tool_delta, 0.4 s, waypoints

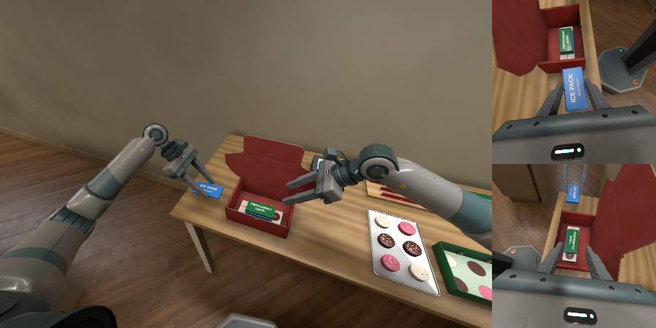R 142 488 365, -62 75 23, 34 0 94, 58. L -145 548 437, 55 82 -17, -29 0 -96, 56. Base. Camera 667, 0 70 72, 100 0 0

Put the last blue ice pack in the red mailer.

R492523391501556500494 L593492550498501503499 B500500500
